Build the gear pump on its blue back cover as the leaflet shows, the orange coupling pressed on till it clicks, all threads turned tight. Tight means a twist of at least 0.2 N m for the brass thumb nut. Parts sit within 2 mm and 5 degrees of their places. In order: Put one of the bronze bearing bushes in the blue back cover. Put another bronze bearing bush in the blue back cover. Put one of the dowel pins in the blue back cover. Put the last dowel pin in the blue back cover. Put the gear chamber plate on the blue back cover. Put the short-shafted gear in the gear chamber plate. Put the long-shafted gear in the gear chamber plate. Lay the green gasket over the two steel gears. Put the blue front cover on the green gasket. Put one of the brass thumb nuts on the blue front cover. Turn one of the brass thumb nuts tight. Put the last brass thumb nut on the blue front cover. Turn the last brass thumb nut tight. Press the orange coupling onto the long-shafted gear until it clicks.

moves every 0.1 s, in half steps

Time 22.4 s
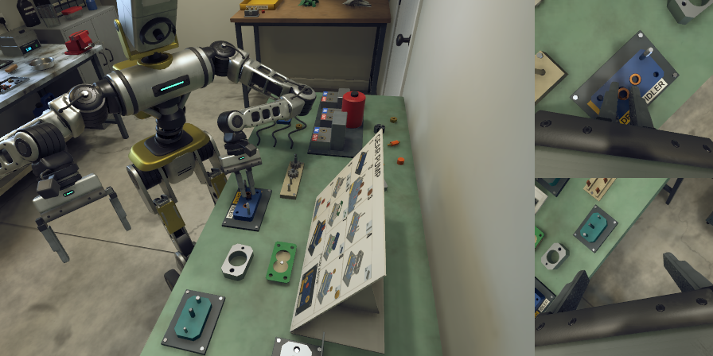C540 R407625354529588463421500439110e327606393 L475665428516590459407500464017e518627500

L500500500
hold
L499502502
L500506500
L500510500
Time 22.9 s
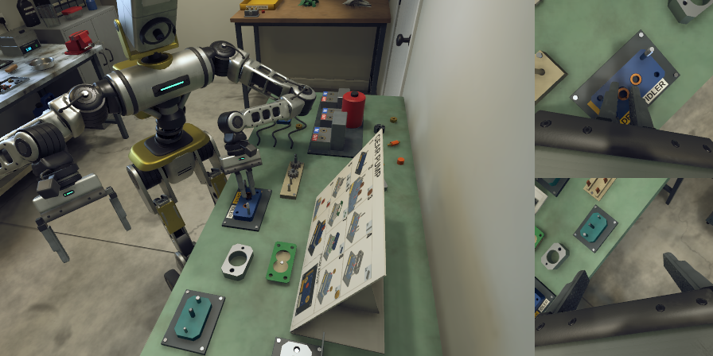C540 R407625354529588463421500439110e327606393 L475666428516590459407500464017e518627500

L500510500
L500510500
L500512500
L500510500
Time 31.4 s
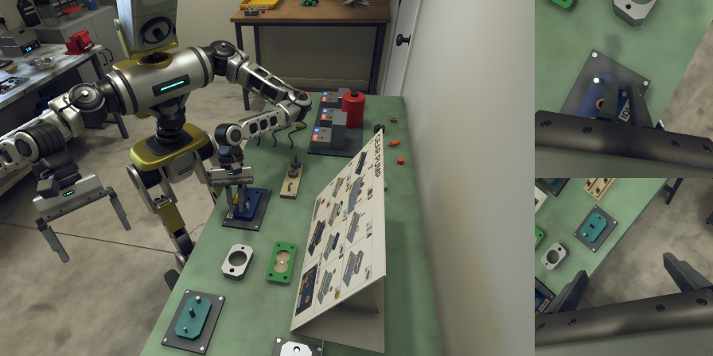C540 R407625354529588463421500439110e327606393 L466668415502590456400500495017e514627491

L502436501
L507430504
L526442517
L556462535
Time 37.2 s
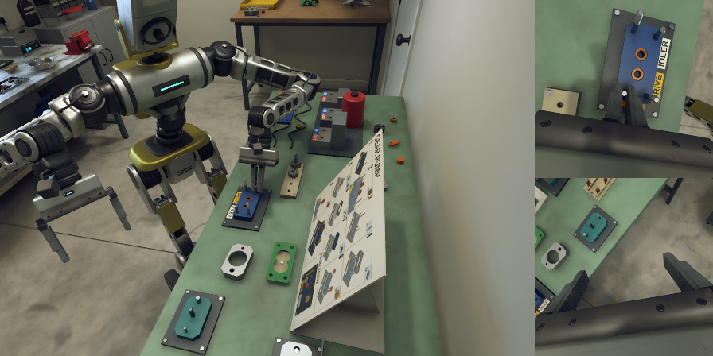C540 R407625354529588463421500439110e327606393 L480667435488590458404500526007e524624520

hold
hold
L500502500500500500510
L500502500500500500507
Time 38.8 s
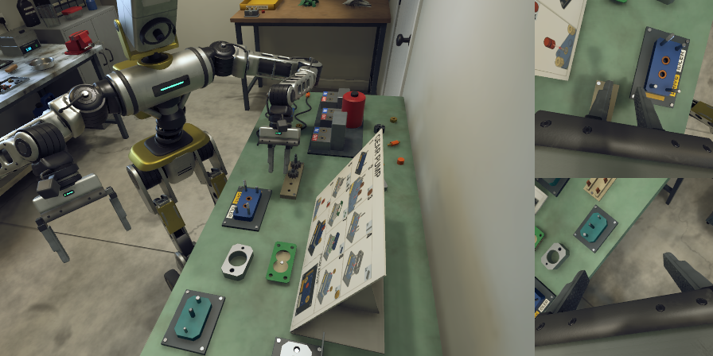C540 R407625354529588463421500439110e327606393 L500652438491589455402500519033e527616530

L626508515496484501508
L626512513496484501500
L626516513498482499500
L626516515496482499500
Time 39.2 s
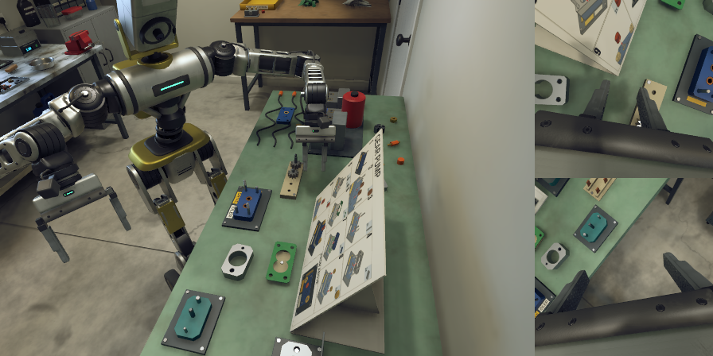C540 R407625355529588463421500439110e327606393 L527655441496588452400500507041e526614538

L621520515496484499500
L611528514496488499500
L592534509498490499500
L558542504
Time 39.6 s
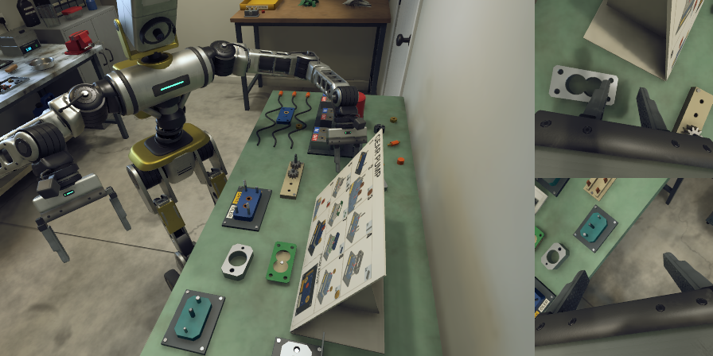C540 R407625355529588463421500439110e327606393 L549659443501587450400500498041e526615539

L527540503500496500500
L506526500
L502508501
hold
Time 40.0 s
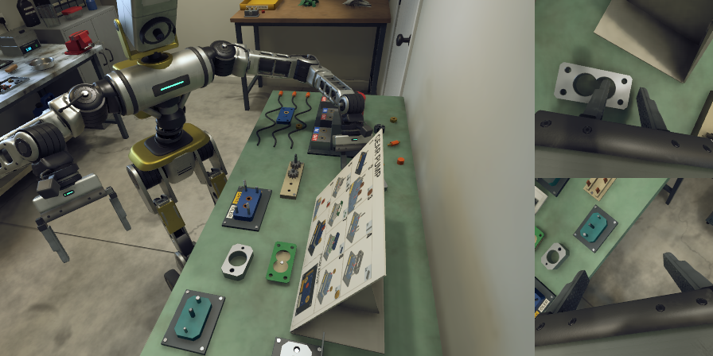C540 R407625354529588463421500439110e327606393 L554666444502587450400500496041e526617538

hold
hold
L498516499
L499532497500498500500
L499540497
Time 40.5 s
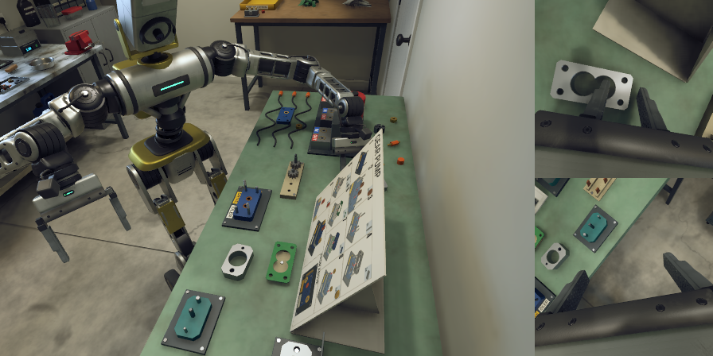C540 R407625354529588463421500439110e327606393 L554668444502587450400500496041e525618537

L500532500
L499520502
hold
hold
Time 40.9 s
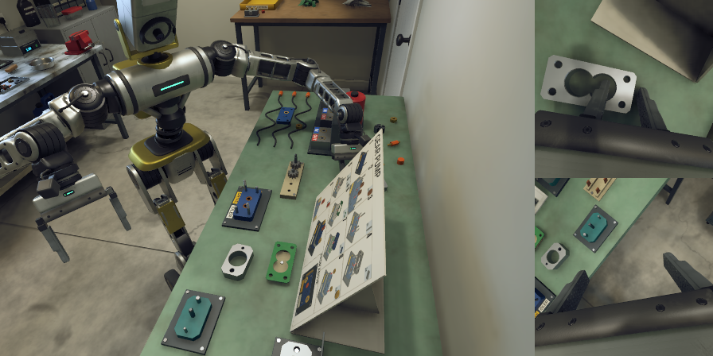C540 R407625354529588463421500439110e327606393 L554674444502587450400500495041e525620537

hold
L500500500500500500479
hold
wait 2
L499500502500504500500
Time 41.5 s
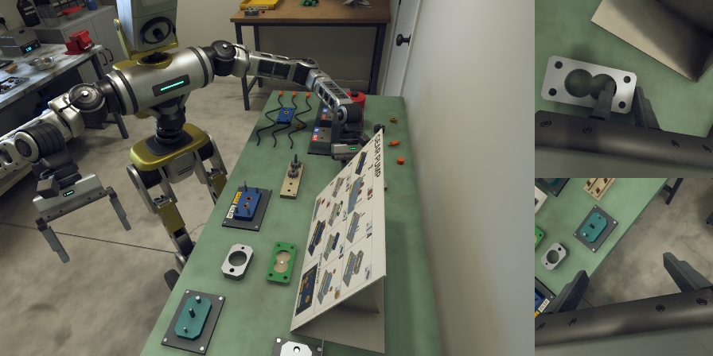C540 R407625354529588463421500439110e327606393 L554674444503587450400500495028e525620537

L500498506500516500500
L499498510500528500500
L500498513500536500500
L500500513500536500490
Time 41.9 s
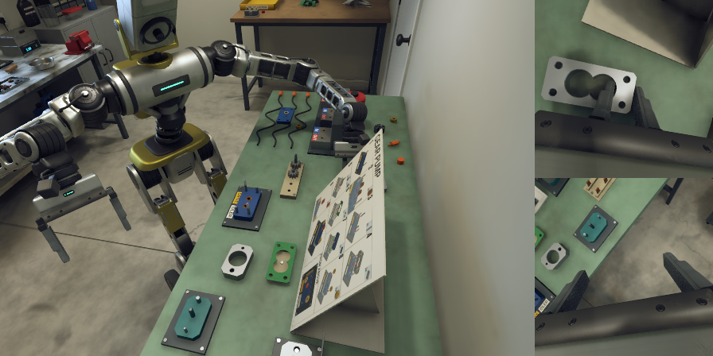C540 R407625354529588463421500439110e327606393 L554674446494587451401500513028e525620537

L503500511500532500500
L502500507500522500500
hold
hold
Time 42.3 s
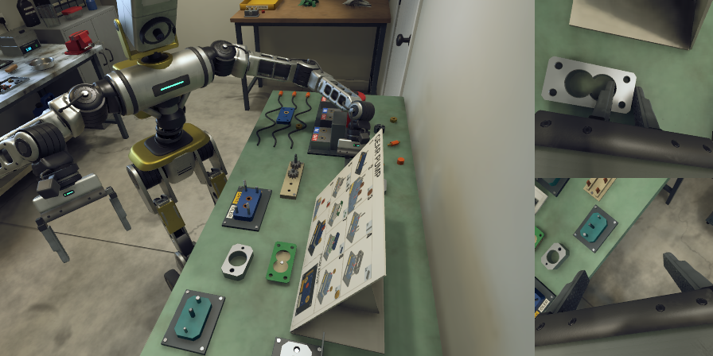C540 R407625354529588463421500439110e327606393 L554674447486587452404501528027e525620535

L498500499499502502500
hold
L499500502
L499500502502500501500
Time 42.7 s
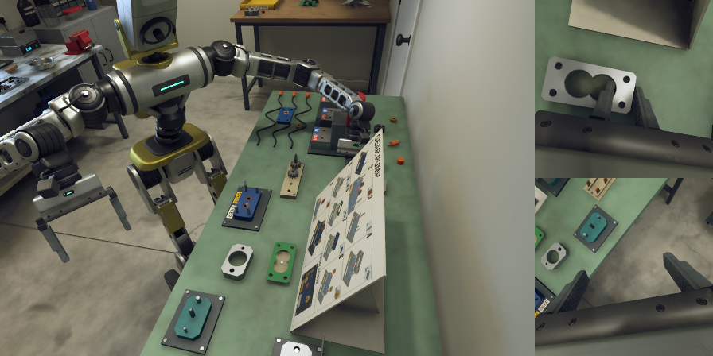C540 R407625354529588463421500439110e327606393 L554673447486586452404500529027e525620535

hold
hold
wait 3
L501502503
hold
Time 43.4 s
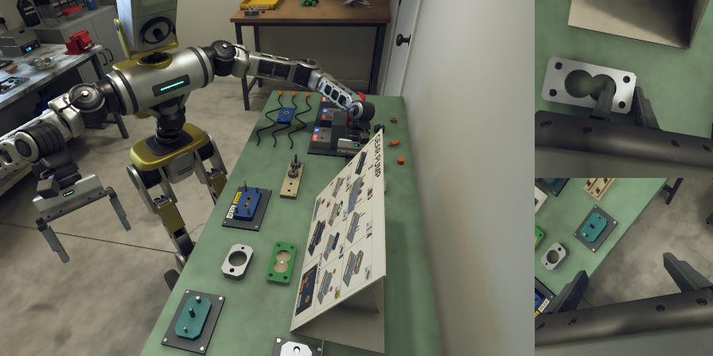C540 R407625354529588463421500439110e327606393 L554673447486586452404501530027e525620535

hold
hold
L500502500502498501510
L500502500502498501508
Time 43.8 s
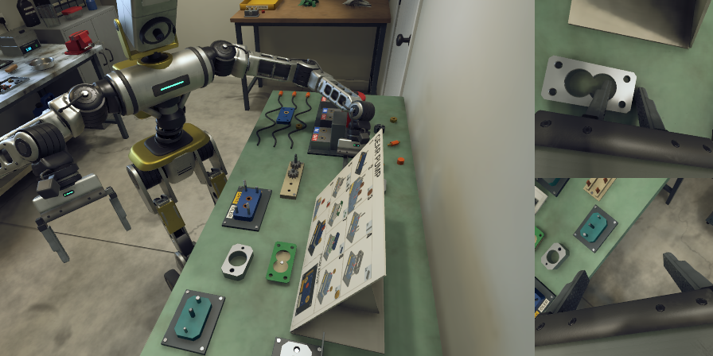C540 R407625354529588463421500439110e327606393 L554674448486587452404500529037e525620536

L500496500
L501480498500494500500
L503464499500484500509
L509464497500464500500
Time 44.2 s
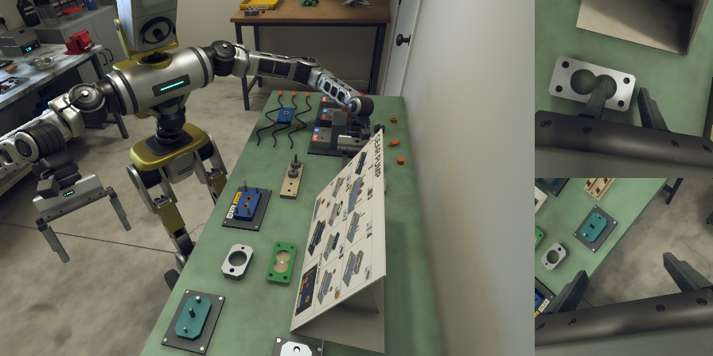C540 R407625354529588463421500439110e327606393 L555669448490587451402500521044e525619537

L515476494500444500515
L517486493499434502500
L520490492499430502515
L522494492500428500500
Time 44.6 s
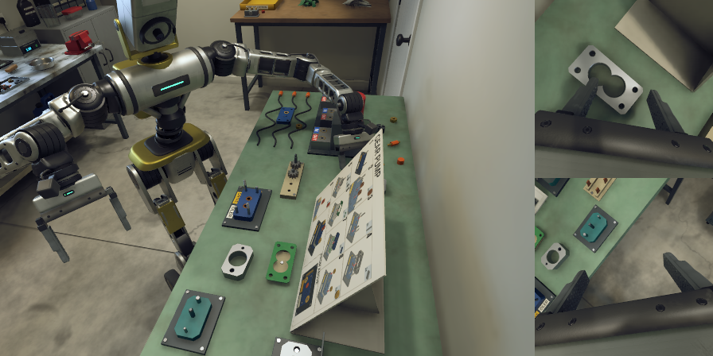C540 R407625355529588463421500439110e327606393 L559666446513587452404500473073e525616540

L521494494500428500511
L520496496500428500500e505496478
L520498496500430500500
L520498496500430500500
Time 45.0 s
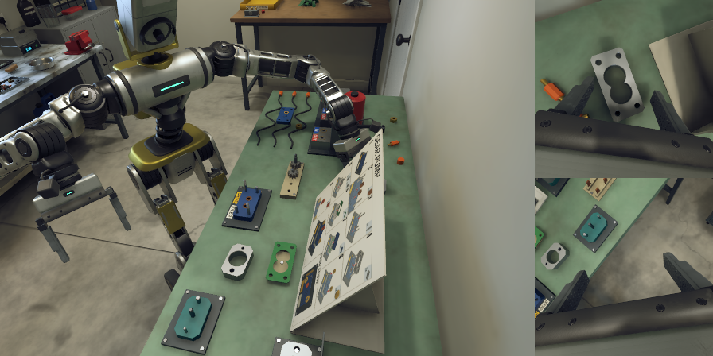C540 R407625354529588463421500439110e327606393 L563665445533587463425501434084e526616535

L518502497500430500500
L515506499500436500500
L513512500500448500500
L506522500500464500500
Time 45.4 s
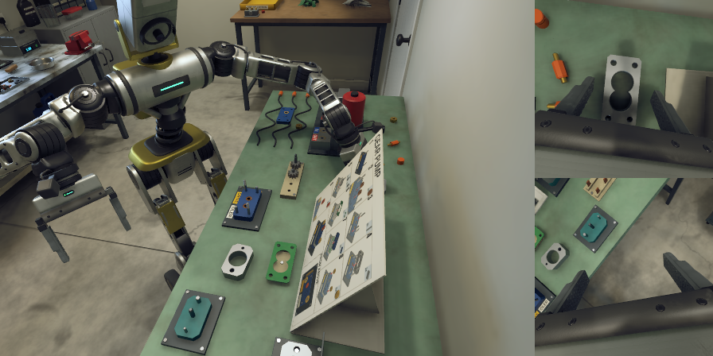C540 R407625354529588463421500439110e327606393 L566667445547587483465500406084e526619526

L502532501500478500500
L499540502500488500500
L502540501
L500526500
